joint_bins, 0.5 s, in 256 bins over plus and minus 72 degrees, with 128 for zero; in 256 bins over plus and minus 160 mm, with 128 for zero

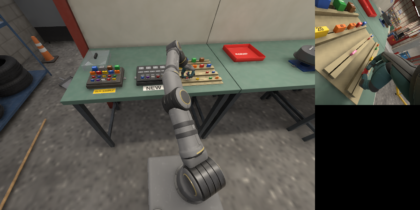R joints 159 -62 121 39 12 92 73, 590 -85 26, -12 0 -99, 0 -100 0, 8, tips 14 24 91, 15 52 92, 6 38 53. Torso joints 403. Base. Camera 15 153 505, 62 -5 -78, -8 -100 0

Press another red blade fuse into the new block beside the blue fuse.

130 128 128 124 128 131 127 0 129 131 127 129 126 126 128 128 128 128 128 128 128
